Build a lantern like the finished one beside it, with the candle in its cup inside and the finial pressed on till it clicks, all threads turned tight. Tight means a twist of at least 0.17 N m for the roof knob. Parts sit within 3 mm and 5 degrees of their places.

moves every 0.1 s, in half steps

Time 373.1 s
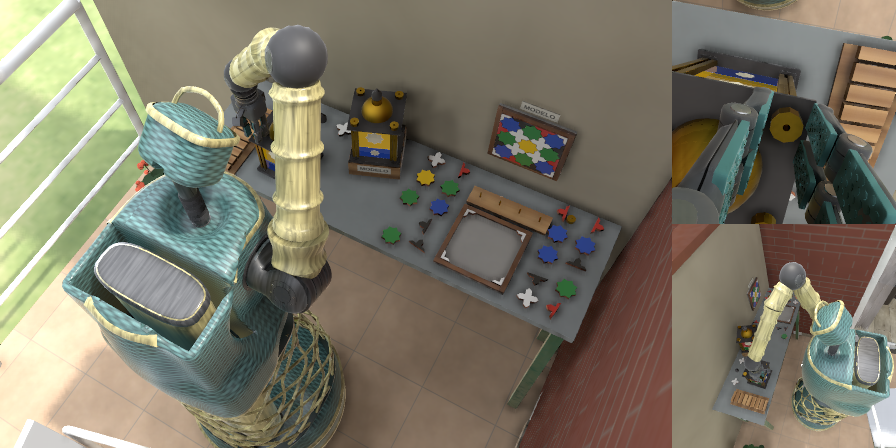C561 R420873539500600500415500553028e467730468

R497502500500394500500
R500502500500392500500e597540536
R502502499499392498500
R500502500500394500500e591552538
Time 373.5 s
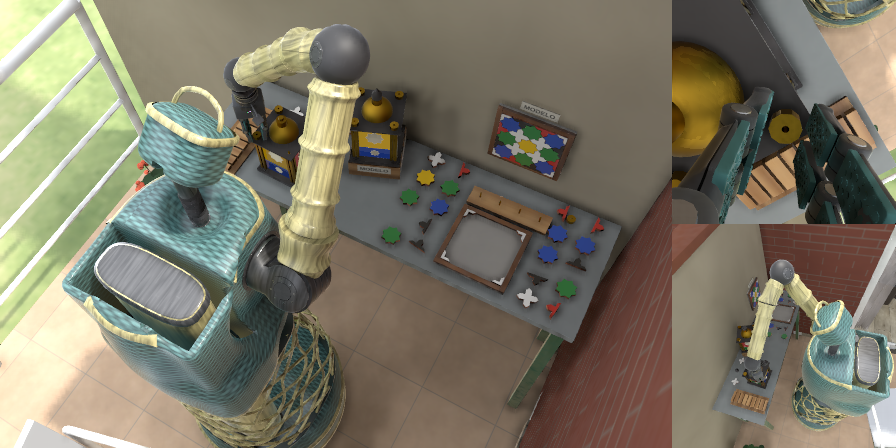C561 R420873539501600500403501475028e487737476

R497502500500394500500
R500502500500392500500e582560537
R500502500500392500500
R500502500500392500500e570566534
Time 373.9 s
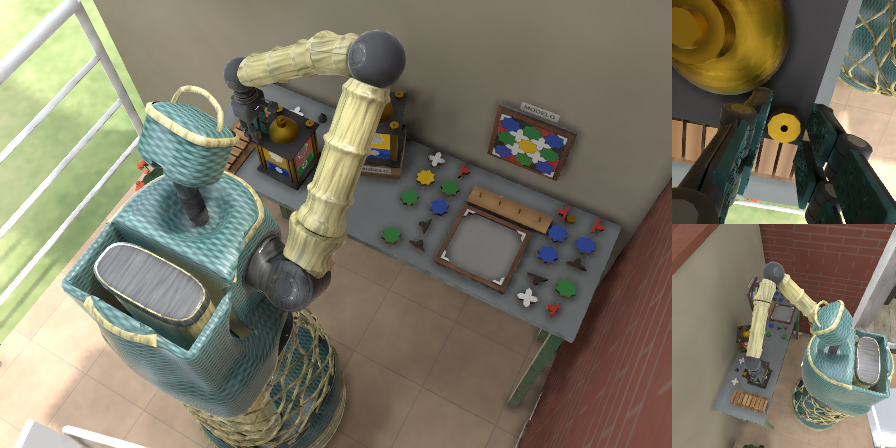C561 R420872539500600500452501413028e505750484

R499504498499394498500
R498504501500394500500e555566531
R498502501500394500500
R500502500500392500500e548564529
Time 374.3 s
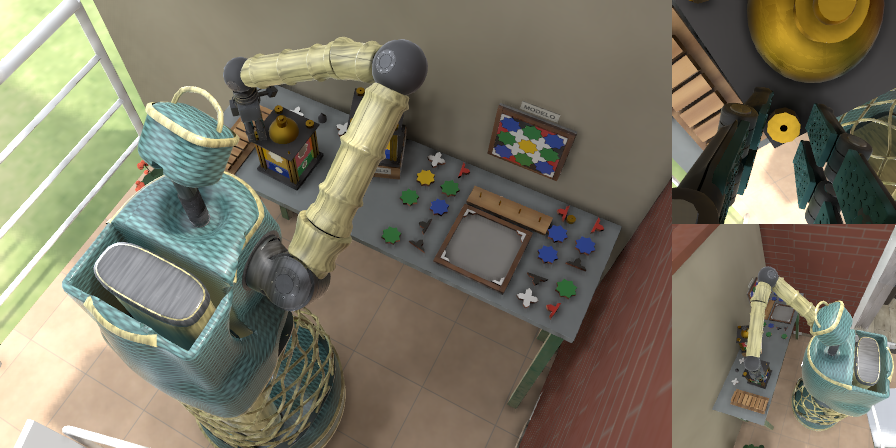C561 R420873539500600500519500402028e517763490

R500502500500392500500
R500504500500392500500e537562524
R499504498499394498500e531562524
R499502498499394498500
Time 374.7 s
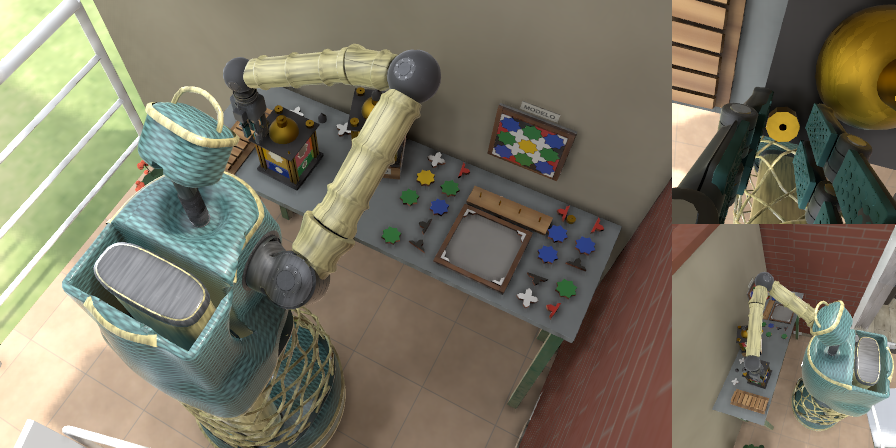C561 R420873539501600500589499455028e525777495

R498502501500392500500e526556520
R498502501500392500500
R500504500500392500500e522556518
R500512500500392500500
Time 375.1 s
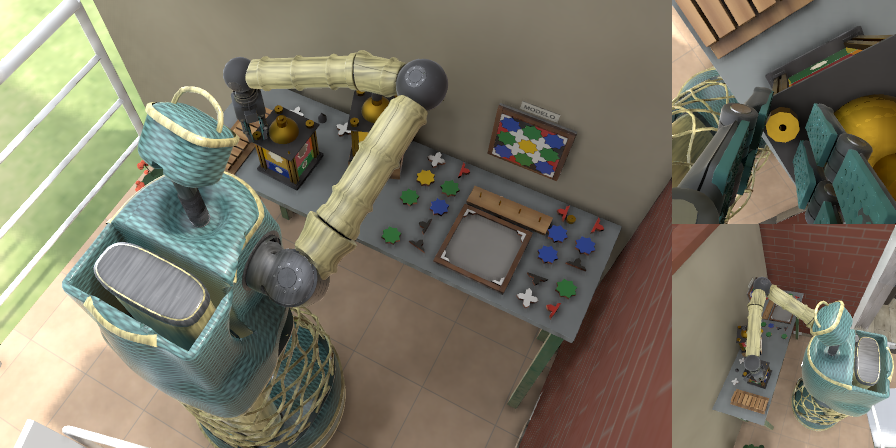C561 R420873539500600500594500533028e530788499

R499522498500396500489e517562522
R500518500500428500500
R500510500
R500504500499496498500
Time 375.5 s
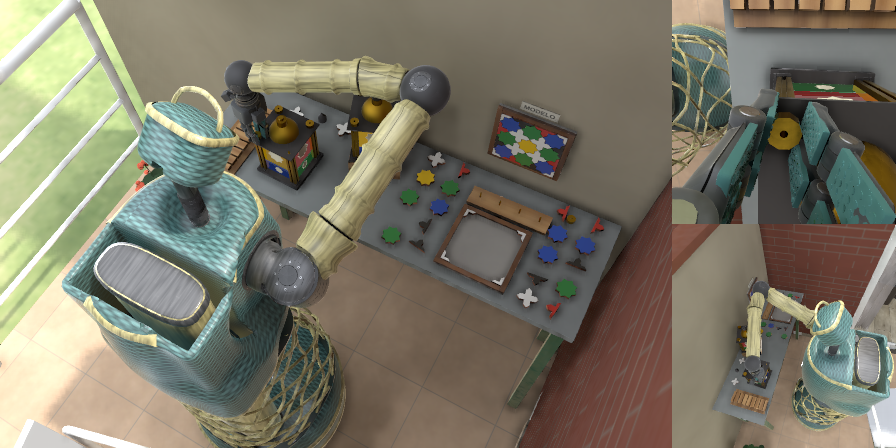C561 R420875539500600500573500569020e533797502

R500504500499504498500
R500504500500536500496
R500504500500578500500e490466490
R500504500500600500500e486460488
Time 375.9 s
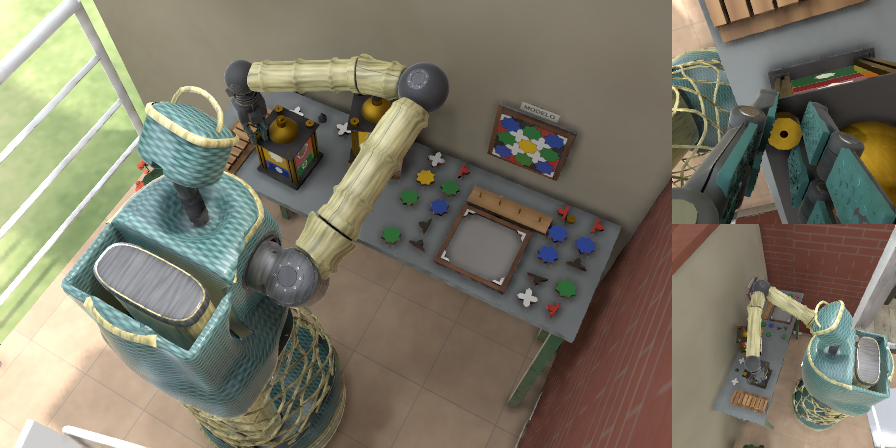C561 R420875539500600500593500538020e532793501

R500504500500606500500
R500504500500608500500e478448484
R500504500499610498500e476448486
R500504500499612498500e472446484
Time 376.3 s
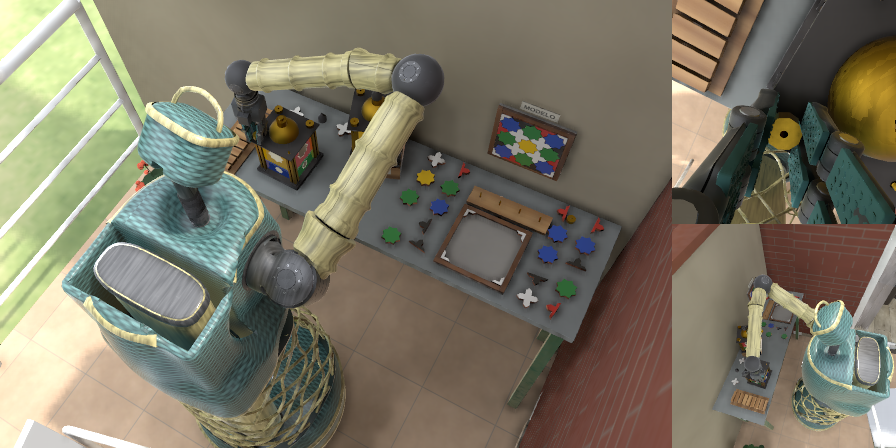C561 R420875539499600500591500459020e528783498

R500504500500610497500
R500504500500610497500e467440480
R500504500499610498500
R500504500500612500500e460440478
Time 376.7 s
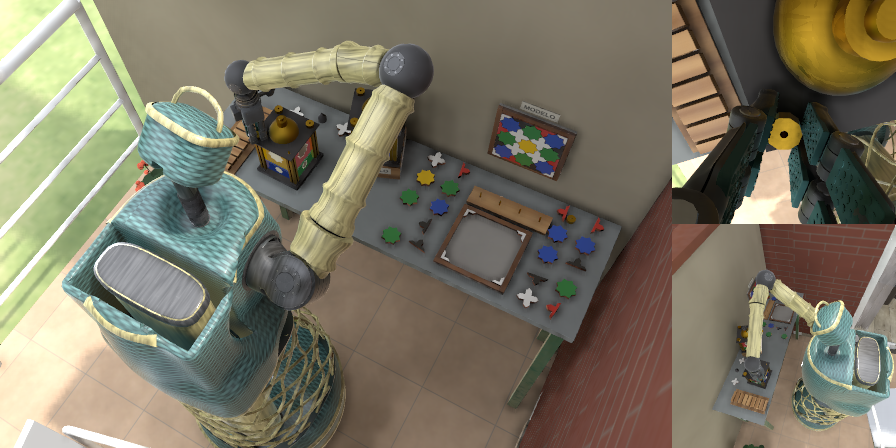C561 R420875539500600500532500405020e521770494

R502504499500610500500
R502504499499610498500e449436474
R500504500499610498500e441436473
R500504500500610497500e435436472
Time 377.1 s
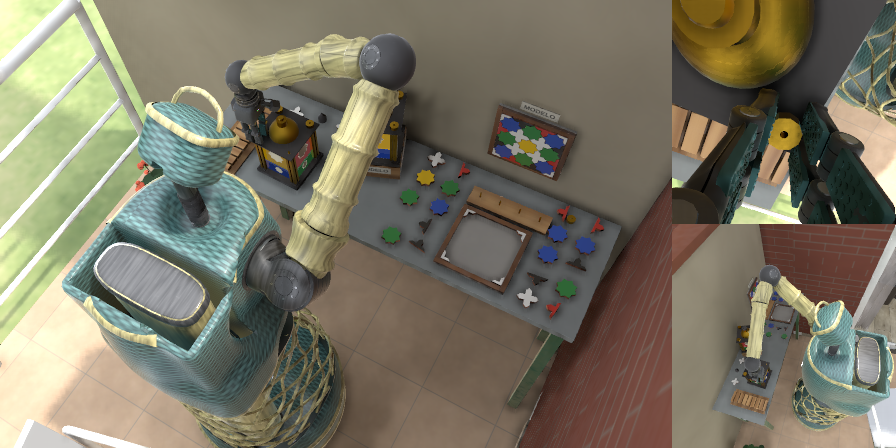C561 R420875539499600500452500413020e511757488

R502502499500610497500
R502502499499610498500
R502502499499610498500e417438466
R502502499500612497500e413442466
